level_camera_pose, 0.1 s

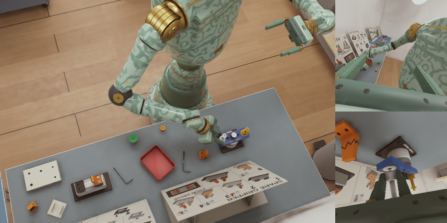R 302 1318 445, 71 70 -13, 18 0 98, 23. L 460 989 726, -92 7 -38, -38 -9 92, 110. Base. Camera 2288, 5 92 39, 100 -5 0
R575829361571570487518500598023 L615747431408507462462491592110 B500500500

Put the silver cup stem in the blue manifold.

R575831361571570487518500598000
